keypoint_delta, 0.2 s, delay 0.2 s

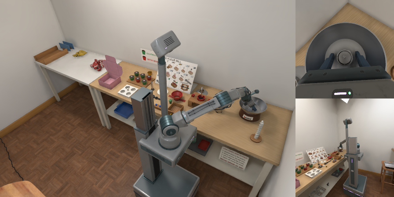R 753 1188 1217, 56 83 10, 16 0 -99, 68. Base. Camera 2069, -6 64 77, 100 10 0

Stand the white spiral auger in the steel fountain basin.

R491486498501501500501501500 B500500500
